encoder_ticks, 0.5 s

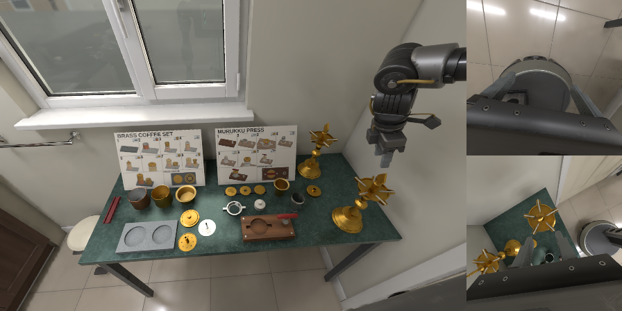R joints 132 53 -145 101 -84 9 60, 444 -563 1208, -11 -32 -94, -92 40 -3, 44. L joints -17 10 -28 25 1 0 -73, 16 311 522, 11 -2 -99, 97 -21 11, 110. Torso joints 922. Base. Camera 131 -18 1623, 71 -16 -69, -22 -98 0
3553,2653,394,3197,1096,2149,2726,44,1858,2162,1729,2336,2061,2051,1221,110,922,0,0,2048

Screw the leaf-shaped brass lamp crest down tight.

3584,2643,394,3327,1089,2066,2616,44,1861,2161,1728,2330,2062,2054,1221,110,923,0,0,2048
